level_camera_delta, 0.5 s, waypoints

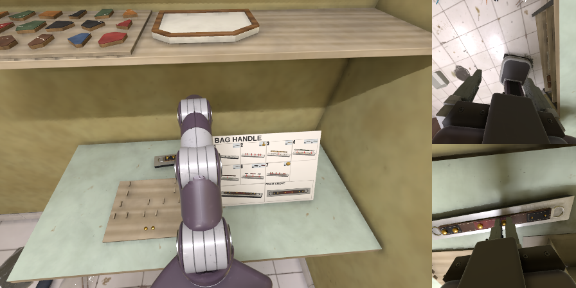R -83 731 653, -1 100 0, 98 1 18, 12. L -491 606 -83, 0 100 0, 44 0 90, 94. Base. Head -64 47. Camera 789, 0 73 68, 100 0 0

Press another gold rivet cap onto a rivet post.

R501507492500500500488 L500500500500500500500 B500500500
